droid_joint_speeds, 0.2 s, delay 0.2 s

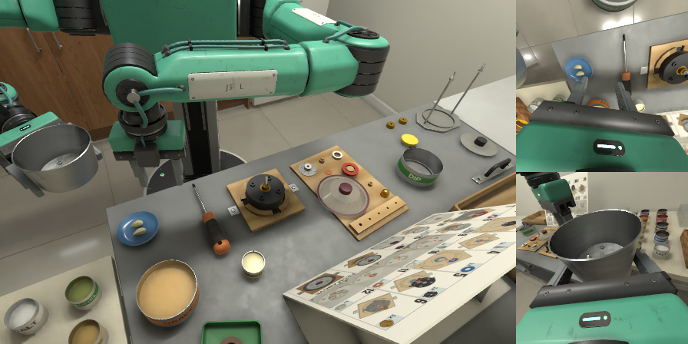R joints 113 70 -128 133 -17 -12 -75, 537 -170 142, 63 73 -26, 76 -65 -1, 105. L joints 98 18 -88 95 97 -94 78, 557 -1 132, 0 0 -100, -2 100 0, 54. Torso joints 541. Base. Camera 926 124 550, -67 11 -74, 9 99 6

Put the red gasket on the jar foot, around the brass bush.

[0.00, 0.00, 0.00, 0.00, 0.00, 0.00, 0.00, 0.10, 0.00, 0.00, 0.00, 0.00, 0.00, 0.00, 0.00, 0.51, 0.000, 0.000, 0.000, 0.06]
